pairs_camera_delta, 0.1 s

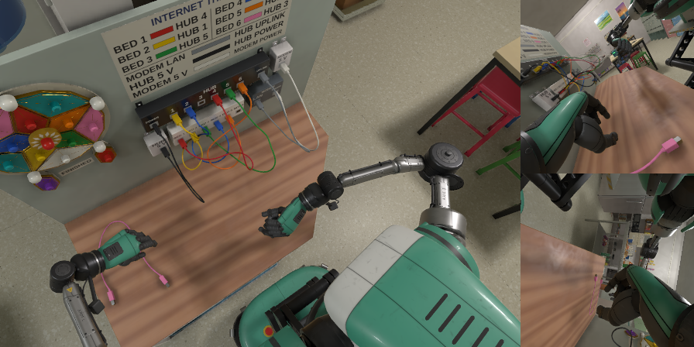R 12 142 981, -84 5 55, -21 89 -41, 17, tips 15 25 125, 15 69 125, 6 44 75, -10 41 66, -22 39 60. L -316 214 939, 26 17 95, -76 65 9, 17, tips 15 -24 124, 15 -69 126, 7 -43 74, -10 -40 66, -21 -39 59. Base. Camera 1099, 9 -39 -92

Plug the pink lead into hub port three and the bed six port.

R: position x=+5 y=+6 z=+6 rotation rx=+0.6 ry=+0.0 rz=-0.6 thumb thumb_x=+0 thumb_y=+0 thumb_z=+0 index index_x=+0 index_y=+0 index_z=+0 middle middle_x=+0 middle_y=+0 middle_z=+0 ring ring_x=+0 ring_y=+0 ring_z=-1 little little_x=+0 little_y=+0 little_z=+0 | L: position x=+0 y=+24 z=+20 rotation rx=-12.9 ry=+0.9 rz=-0.6 thumb thumb_x=+0 thumb_y=+0 thumb_z=+0 index index_x=+0 index_y=+0 index_z=+0 middle middle_x=+0 middle_y=+0 middle_z=-1 ring ring_x=+0 ring_y=+0 ring_z=+0 little little_x=+0 little_y=+0 little_z=-1 | base forward=+0 left=+0 turn_left=+0.0
